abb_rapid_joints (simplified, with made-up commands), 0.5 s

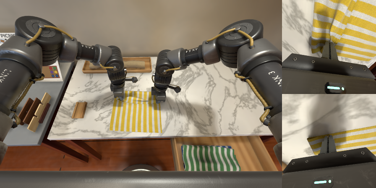R joints 90 7 -125 85 -55 3 79, 527 -98 835, 0 0 -100, -100 0 0, 2. L joints 92 7 -126 82 -54 6 76, 547 115 842, 0 0 -100, -100 -1 0, 2. Torso joints 782. Base. Head 0 54. Camera 122 0 1467, 58 0 -81, 0 -100 0
T_ROB_R: MoveAbsJ [90.3,6.6,-124.9,84.8,-55.0,3.2,79.1], v10, fine, tool0;
T_ROB_R: g_MoveTo 2.5;
T_ROB_L: MoveAbsJ [91.5,7.3,-126.4,82.0,-54.3,5.9,76.5], v10, fine, tool0;
T_ROB_L: g_MoveTo 2.1;
Set_torso [781.6];
Set_base [0.0,0.0,0.0];
Set_head [0.1,54.4];

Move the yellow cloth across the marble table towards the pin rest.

T_ROB_R: MoveAbsJ [90.2,6.8,-124.7,86.0,-55.2,2.4,79.8], v10, fine, tool0;
T_ROB_R: g_MoveTo 19.4;
T_ROB_L: MoveAbsJ [91.4,7.6,-126.2,82.9,-54.5,5.7,76.9], v20, fine, tool0;
T_ROB_L: g_MoveTo 21.5;
Set_base [0.1,0.0,0.0];
Set_head [0.2,54.4];
